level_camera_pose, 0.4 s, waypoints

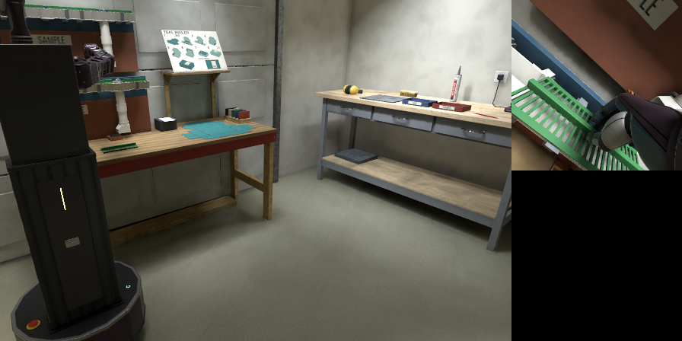R -949 200 1946, -7 100 7, -59 -10 80, 4, tips 12 31 104, 20 47 106, 4 47 106, -9 36 47, -18 35 43. Base. Camera 1301, 0 36 93, 100 -1 0
R263550737493600507441490580004t500500500i500500500m500500500r500500500l500500500 B500500500

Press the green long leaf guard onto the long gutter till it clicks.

R263550737493600507441490580027t501486500i500515499m500513500r500499502l500499502
